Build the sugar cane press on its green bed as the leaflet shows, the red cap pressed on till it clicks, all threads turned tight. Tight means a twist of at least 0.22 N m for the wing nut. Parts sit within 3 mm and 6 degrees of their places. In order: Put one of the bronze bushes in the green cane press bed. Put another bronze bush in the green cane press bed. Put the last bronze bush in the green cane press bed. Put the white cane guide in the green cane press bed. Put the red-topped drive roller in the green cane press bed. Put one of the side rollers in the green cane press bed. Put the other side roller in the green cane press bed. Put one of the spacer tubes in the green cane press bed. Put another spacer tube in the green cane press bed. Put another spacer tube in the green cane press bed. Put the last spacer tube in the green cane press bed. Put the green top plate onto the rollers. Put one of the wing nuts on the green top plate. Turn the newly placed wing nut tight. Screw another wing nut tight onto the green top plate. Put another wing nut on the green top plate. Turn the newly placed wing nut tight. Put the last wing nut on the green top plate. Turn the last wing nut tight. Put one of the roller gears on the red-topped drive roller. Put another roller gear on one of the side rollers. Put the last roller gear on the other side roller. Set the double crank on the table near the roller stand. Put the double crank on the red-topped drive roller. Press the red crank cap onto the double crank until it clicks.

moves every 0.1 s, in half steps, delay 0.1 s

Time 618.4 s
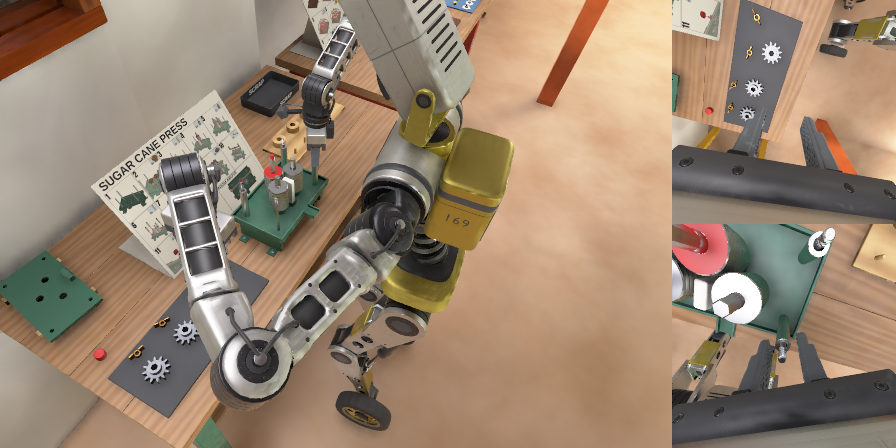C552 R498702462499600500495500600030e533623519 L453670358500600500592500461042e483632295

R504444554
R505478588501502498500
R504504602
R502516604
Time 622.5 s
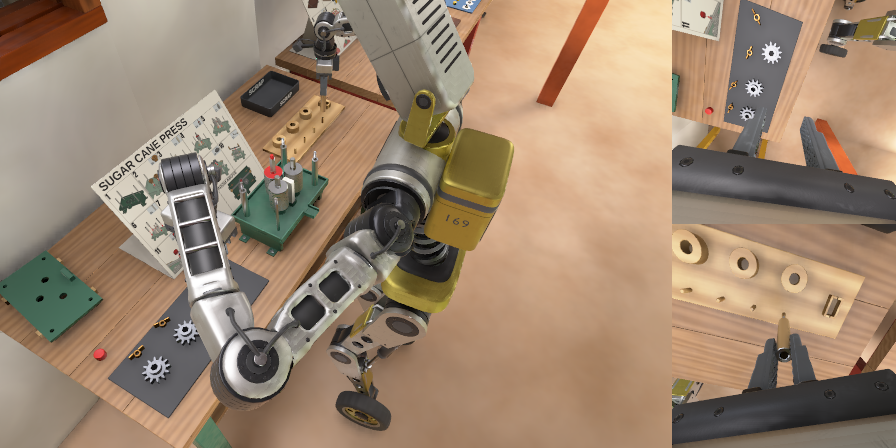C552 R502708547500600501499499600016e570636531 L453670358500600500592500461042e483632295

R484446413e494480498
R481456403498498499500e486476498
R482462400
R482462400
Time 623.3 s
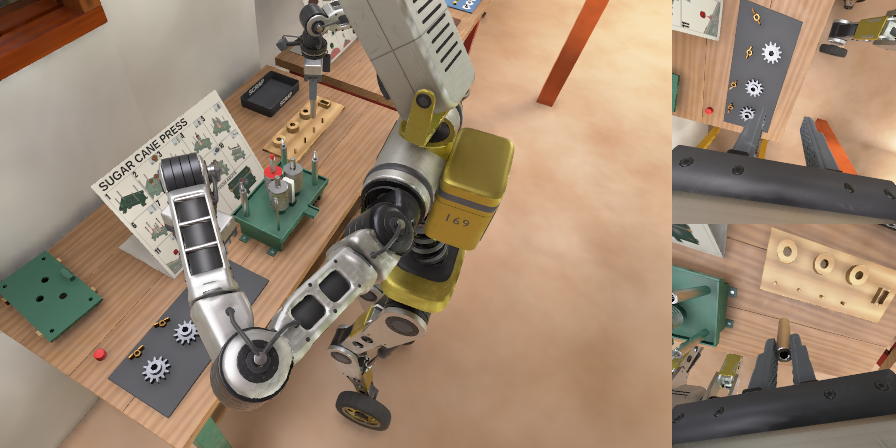C552 R494686507500600501498499600016e563627529 L453670358500600500592500461042e483632295

R482460400e442460477
R482462400
R480462399
R480462399498498499500
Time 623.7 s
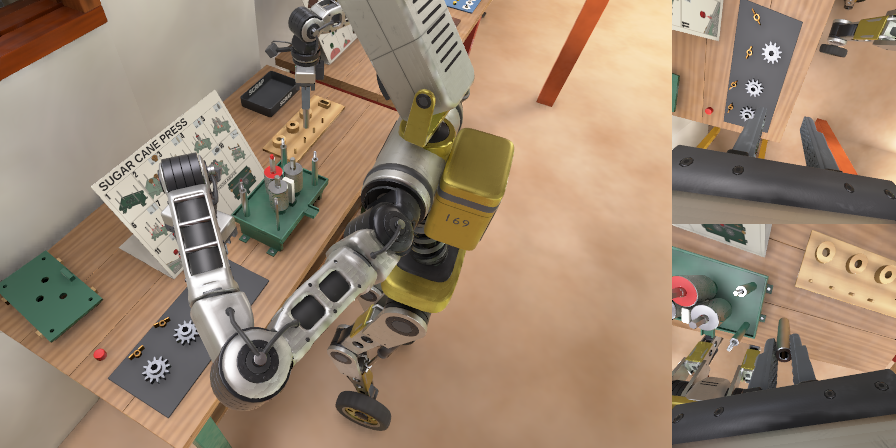C552 R490678485500600501497499600016e550618524 L453671358500600500592500461042e483632295

R482464400
R482466400e438458446
R481470397500498500500
R481476397
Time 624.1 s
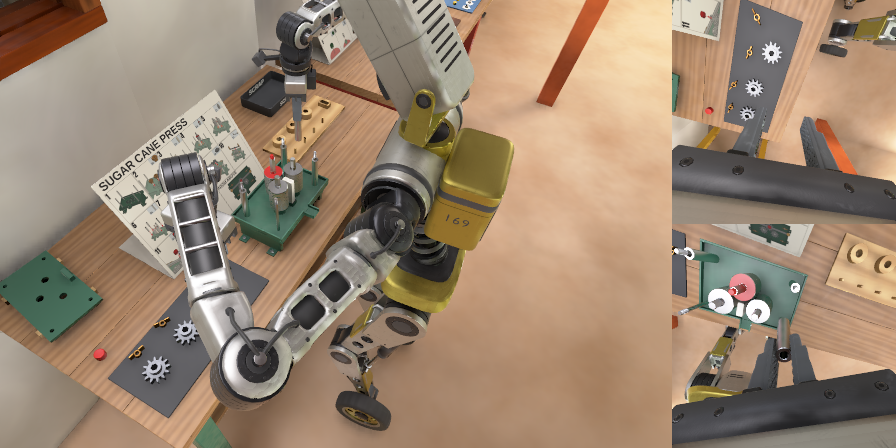C552 R486670462500600500496500600016e535609514 L453670358500600500592500461042e483632295

R481490397
R479502396
R480516399497498501500
R482524406
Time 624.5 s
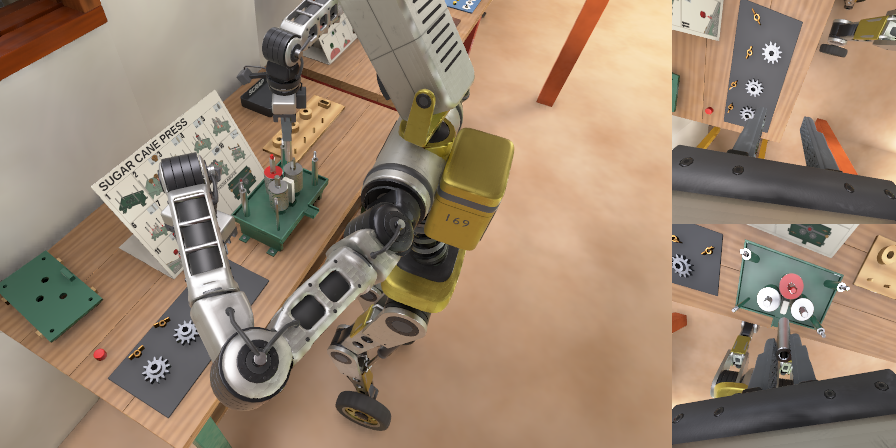C552 R481667439501600501496499600016e521604499 L453670358500600500592500461042e483632295

R486526422e460500434
R490524440
R495522465
R497522482
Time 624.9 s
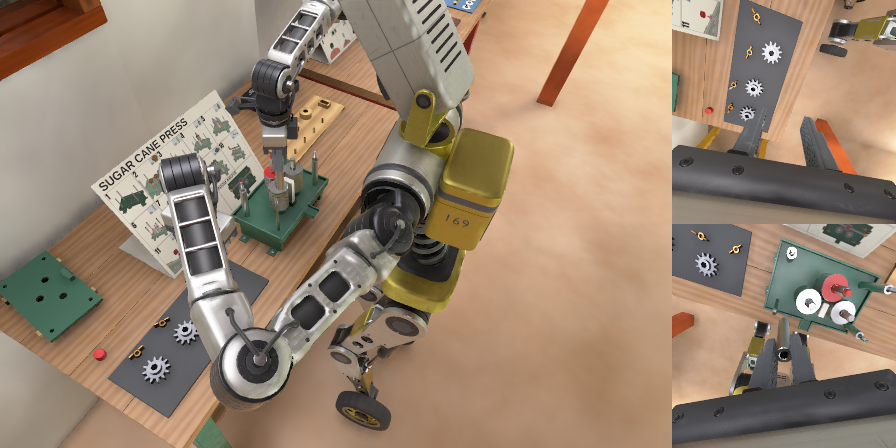C552 R478673421500600500495500600016e511605484 L453671358500600500592500461042e483632295

R498514493
hold
hold
hold
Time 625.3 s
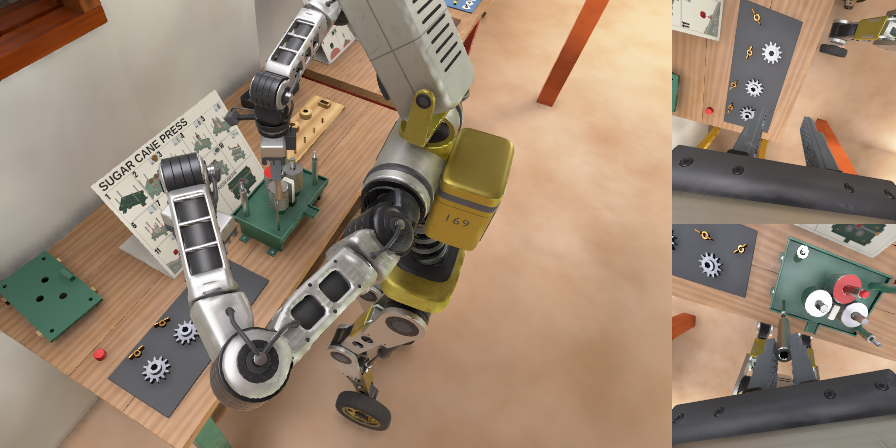C552 R478676419500600500495500600016e510606482 L453670358500600500592500461042e483632295

R491502501502498501500
R485504501
R489508501502500501500
R496508501
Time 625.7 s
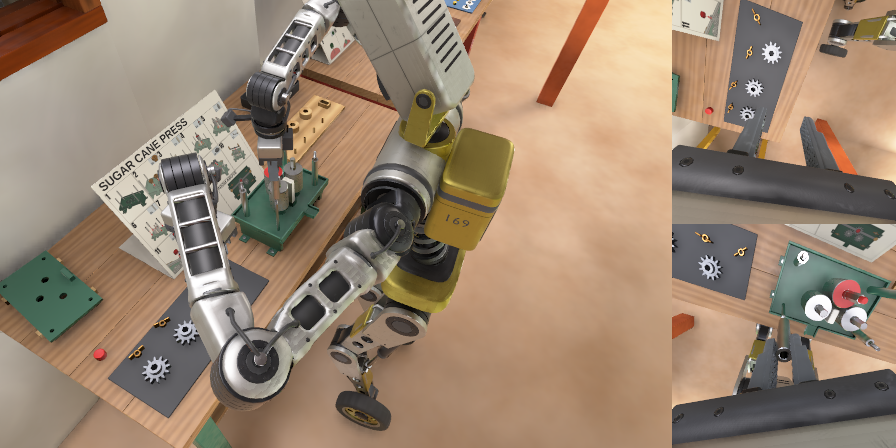C552 R476676419500600501494499600016e509606482 L453670358500600500592500461042e483632295

R500510500
R500512500
R500510500
hold
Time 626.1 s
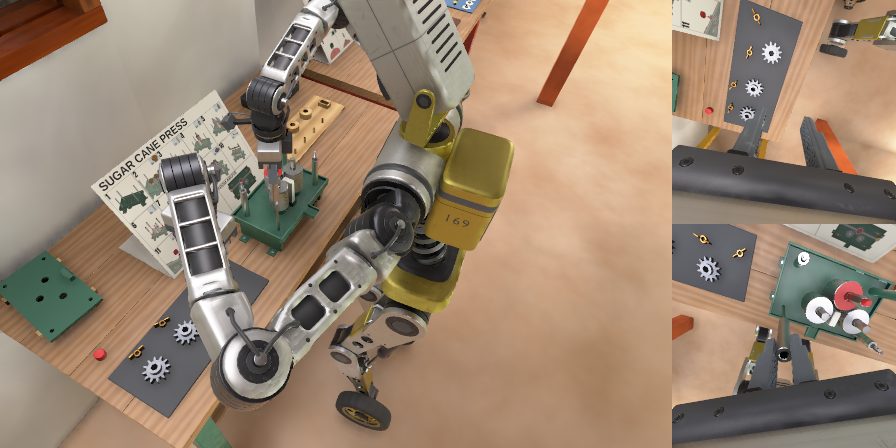C552 R476679419500600501494499600016e508607481 L453670358500600500592500461042e483632295

hold
hold
R502518501
R502540501
R499560502
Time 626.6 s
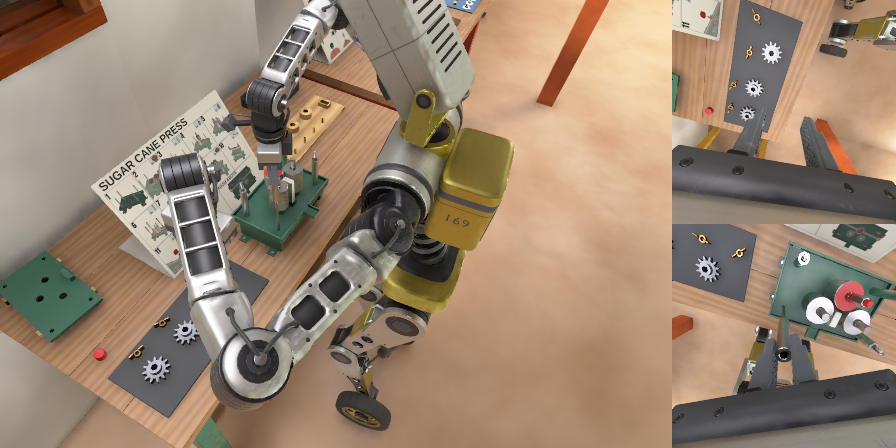C552 R476680419499600501494499600016e508608481 L453670358500600500592500461042e483632295

R499578502
R499586502
R499574502
R502562501
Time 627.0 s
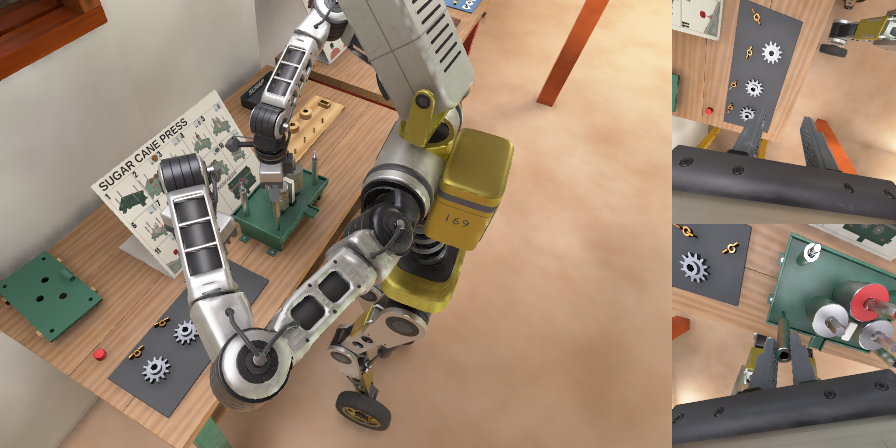C552 R476695419500600501494499600016e504615480 L453671358500600500592500461042e483632295

R500550500
R499536502
R499524502500500500514
R501512503
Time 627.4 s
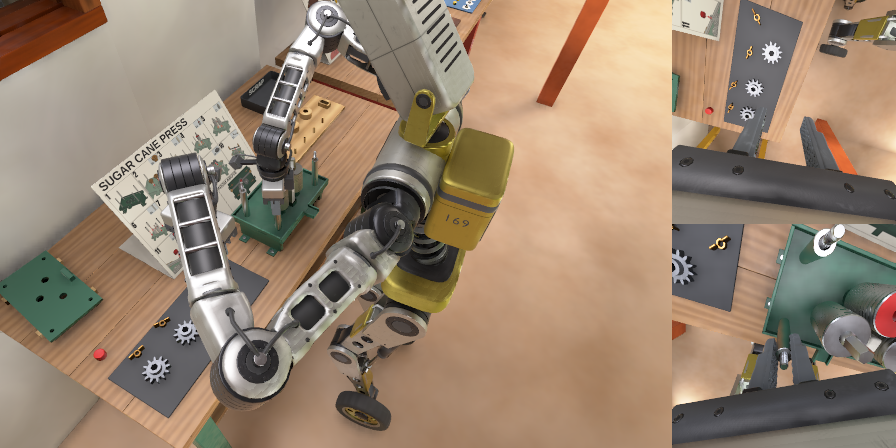C552 R476707419500600501494499600016e501621479 L453670358500600500592500461042e483632295

R500504500
hold
R500496500
R500478500
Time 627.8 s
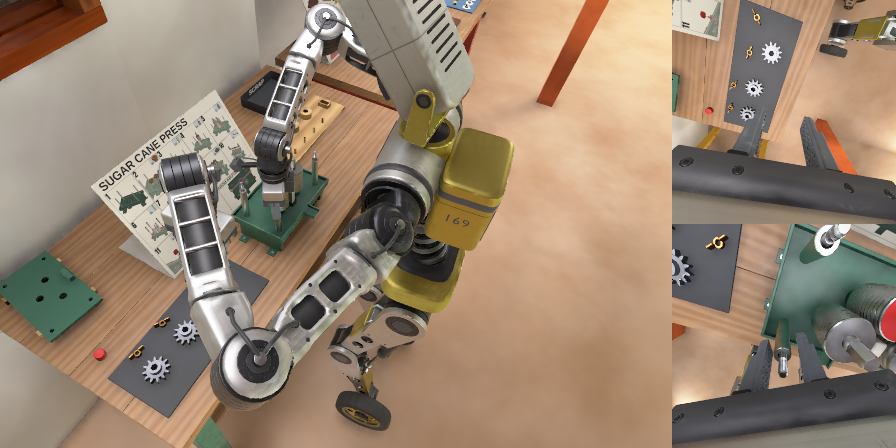C552 R476708419499600501494499600030e501622479 L453670358500600500592500461042e483632295

R500458500
R501444503
R505438510
R515442532
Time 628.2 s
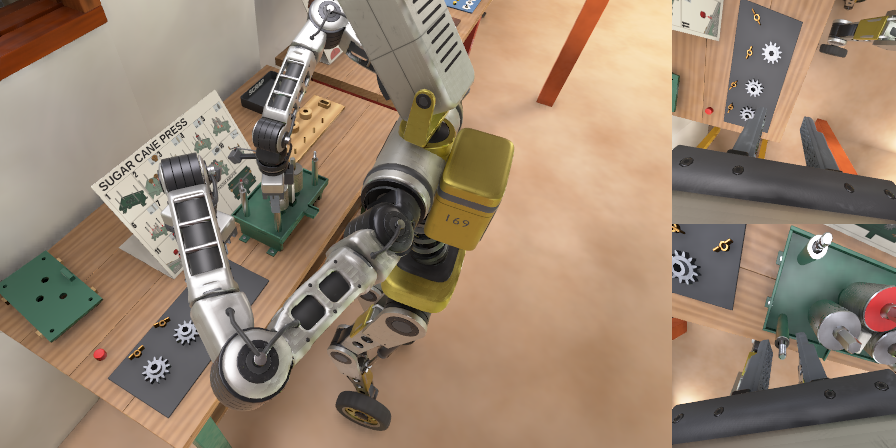C552 R476700419499600501494499600030e503618480 L453670358500600500592500461042e483632295

R526448557
R534454576e553466570
R537458586e562470575
R538466590
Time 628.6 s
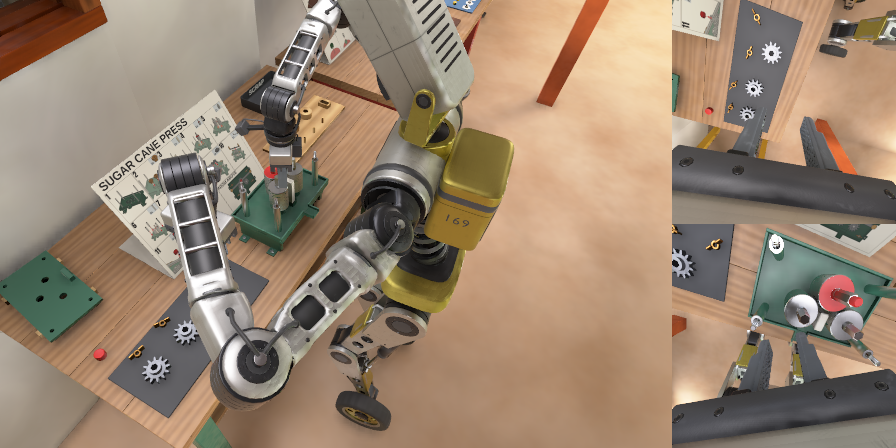C552 R481688431499600500494499600030e512610492 L453670358500600500592500461042e483632295

R540472591
R539476593
R541476593
R541478593501500498500
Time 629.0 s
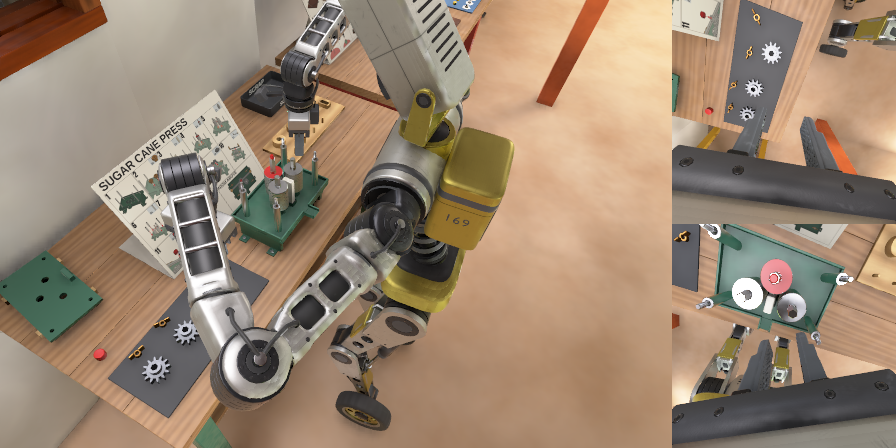C552 R490681451499600500494500600030e528608509 L453670358500600500592500461042e483632295

R541480593e595514556
R540478595
R539478593
R539480593
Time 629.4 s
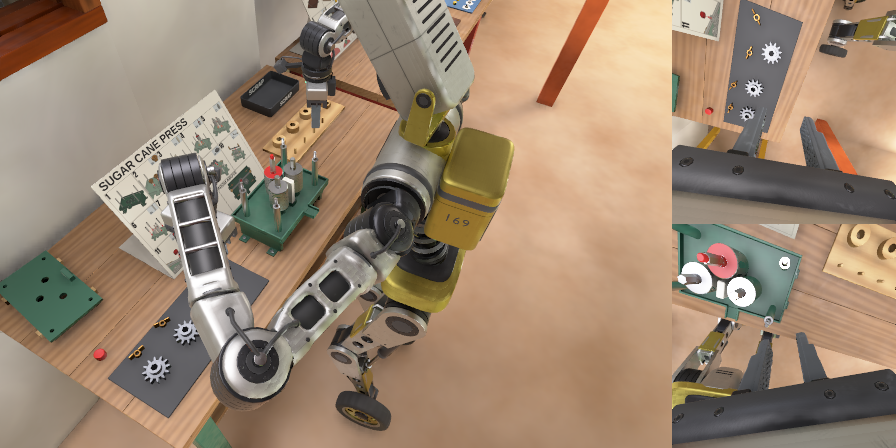C552 R499676471499600500494500600030e550612522 L453671358500600500592500461042e483632295

R540480595
R539484593
R535488585
R529492573
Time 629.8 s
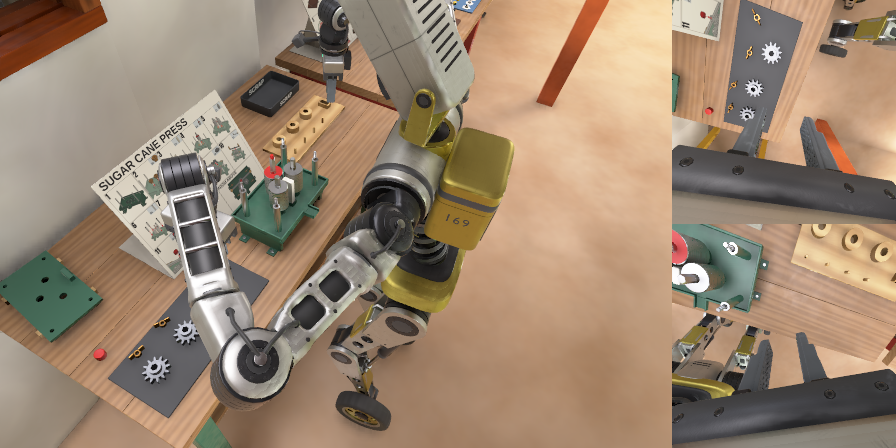C552 R508672491499600500494500600030e570622528 L453670358500600500592500461042e483632295

R523494558
R515496543
R512498527
R506498515
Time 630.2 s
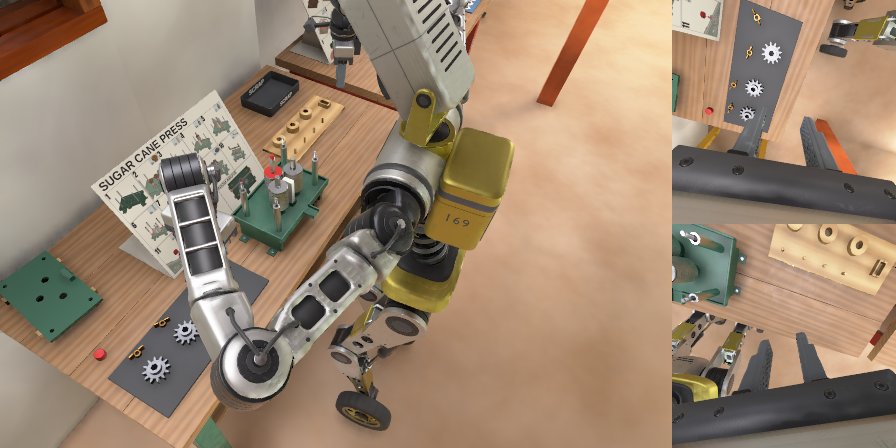C552 R513671504499600500494500600030e580629529 L453670358500600500592500461042e483632295

hold
hold
hold
B500500502
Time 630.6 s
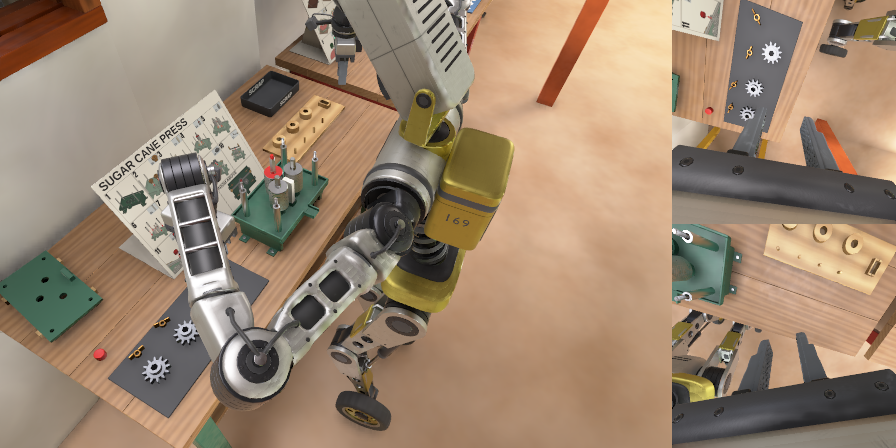C552 R514670506500600500494500600030e581629529 L453670358500600500592500461042e483632295

B500500508
B500500517
B500500527
L501500498 B500500536
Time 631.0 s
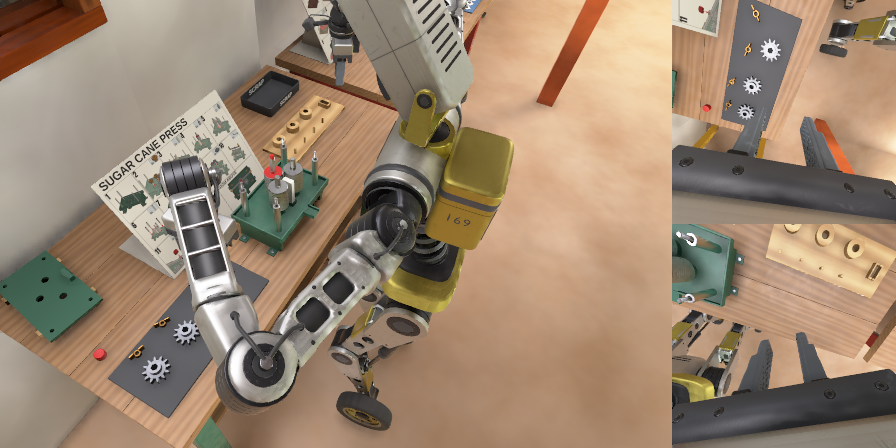C552 R511670505500600500492500600030e578629530 L454670355500600500593500463042e486632293

B500500544
R498500499 B500500551
B500500558
L501500498 B500500564
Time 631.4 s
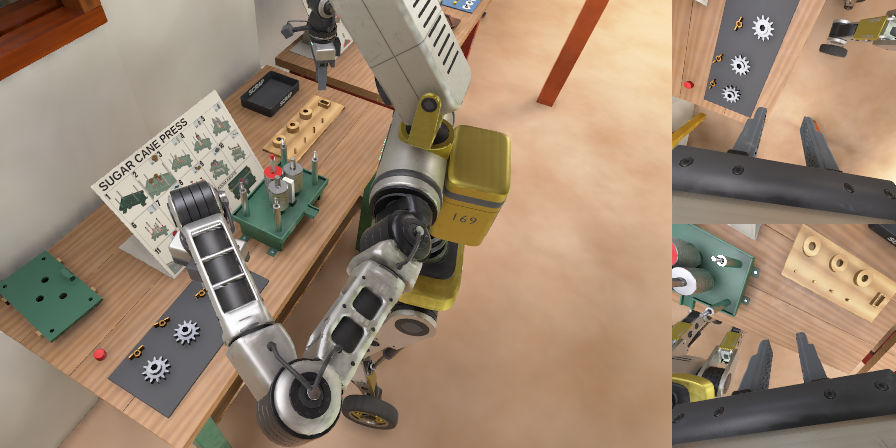C552 R498670498500600500479500598030e560629531 L461670342500600500597500476042e501632284

R501500498 B500500569
B500500573
B500500576
B500500579
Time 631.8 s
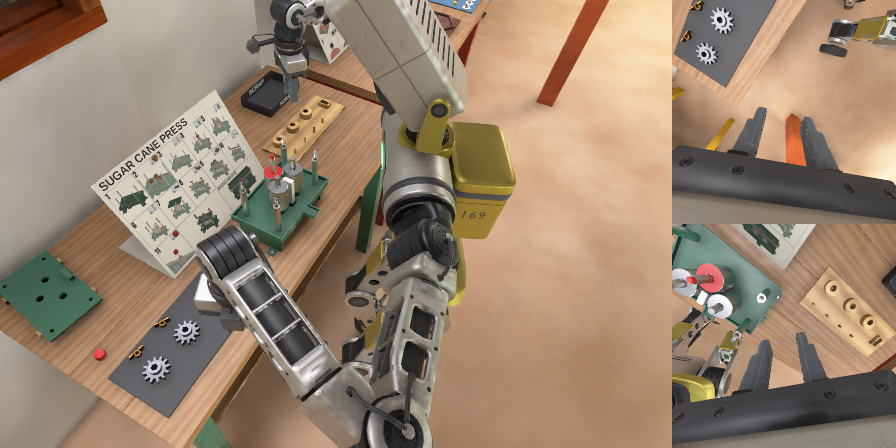C552 R479670482500600500459500591030e533629528 L476670322500600500600500497042e527632274

B500500580
B500500580
B500500578
B500500576
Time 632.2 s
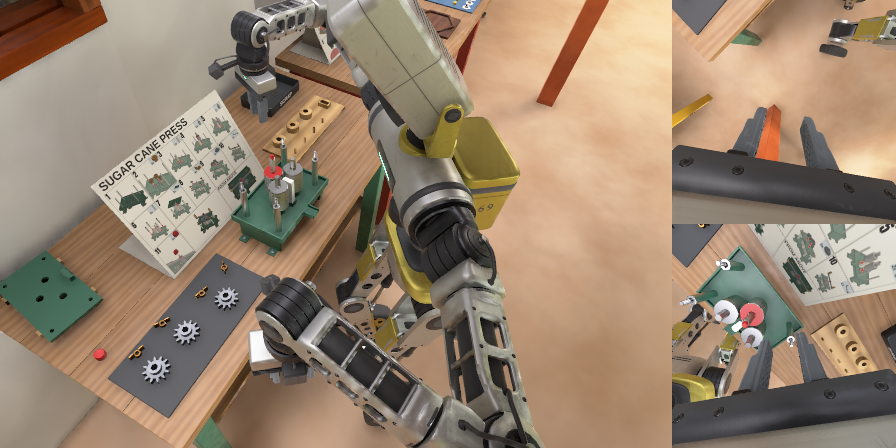C552 R461670460500600500438500578030e502629518 L498670304500600500598500521042e559632270

B500500573
B500500569
B500500564
B500500557
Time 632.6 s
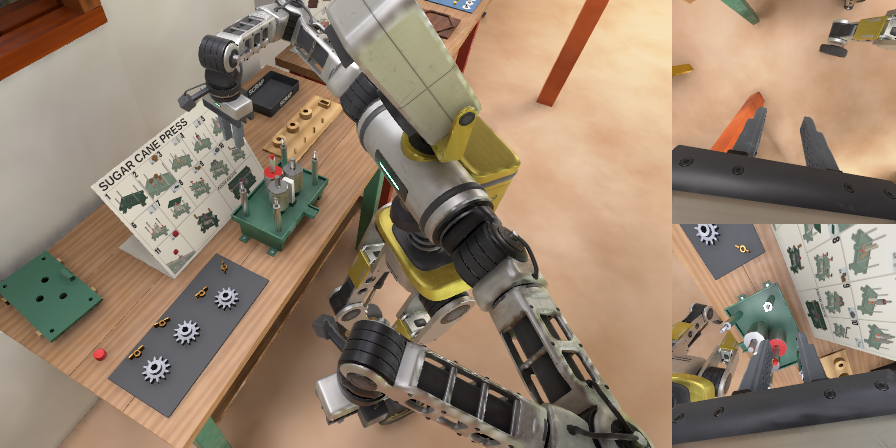C552 R451670436500600500422500562030e477629502 L521670292500600500590500543042e588632273

B500500550
B500500543
B500500536
R499500502 L497500501 B500500527
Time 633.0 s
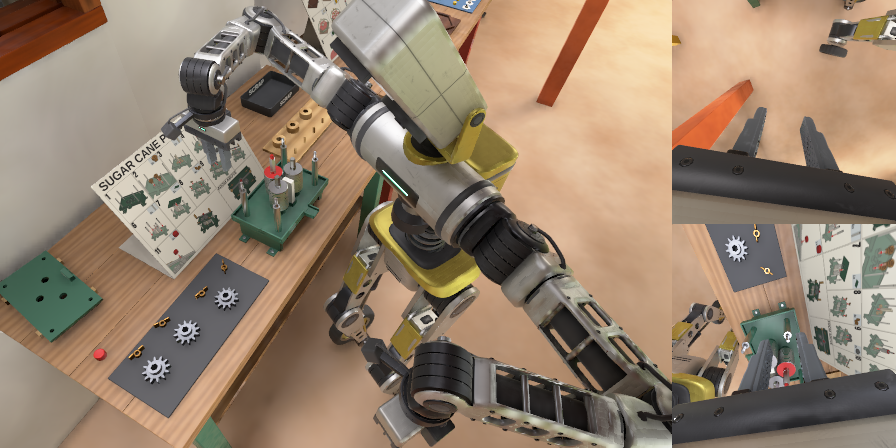C552 R446670418500600500413500549030e462629487 L539670288500600500582500557042e608632279

B500500517
R499500502 B500500508
hold
B501500500
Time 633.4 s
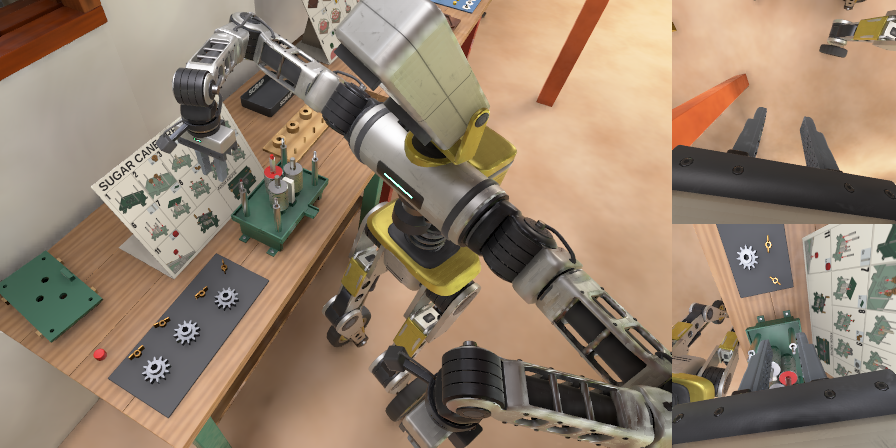C552 R445670412500600500410500544030e458629482 L545670287500600500579500561042e615632282

B502500500
B504500500
B505500500
B505500500
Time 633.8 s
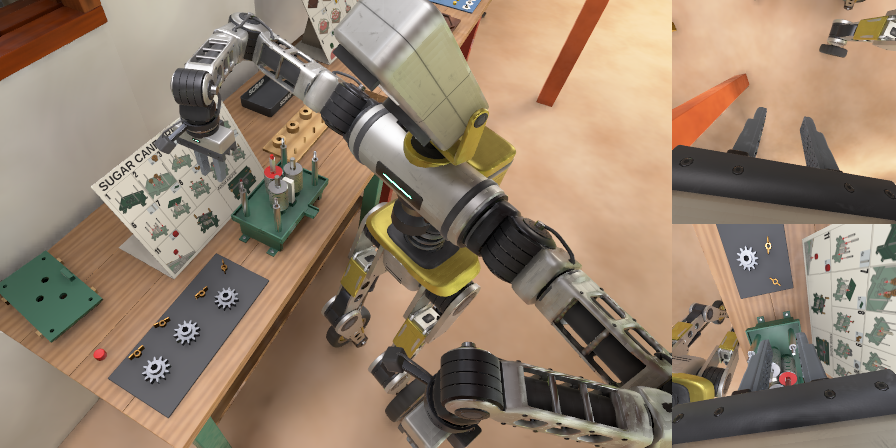C552 R445670411499600500410500544030e457629481 L544670286500600500579500561042e614632281

B506500500
L500500500 B507500500
B508500500
B509500500
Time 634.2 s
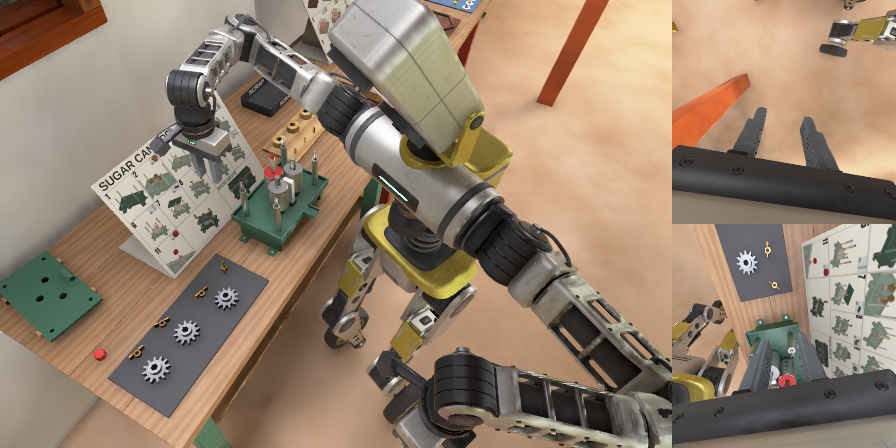C552 R443670410499600500410500544030e455629479 L542670285500600500579500561042e612632280

B509500500
B509500500
B510500500
B511500500
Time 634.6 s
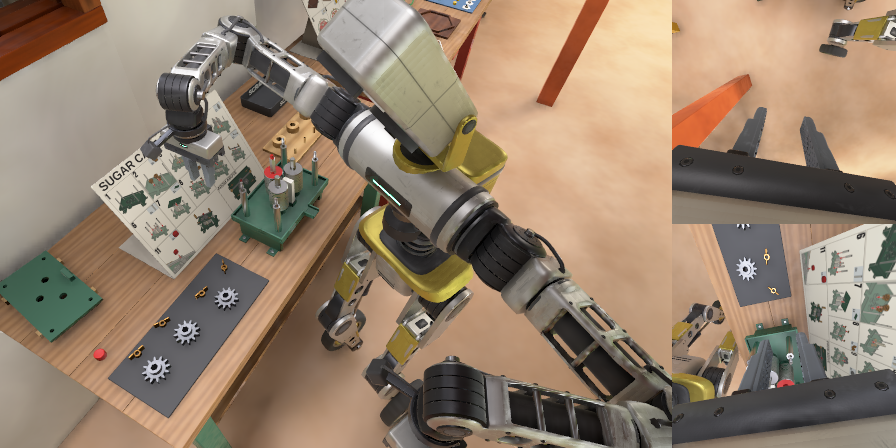C552 R440670407500600500410500544030e452629477 L539670282500600500579500561042e609632277

B511500500
B510500500
B510500500
B510500500
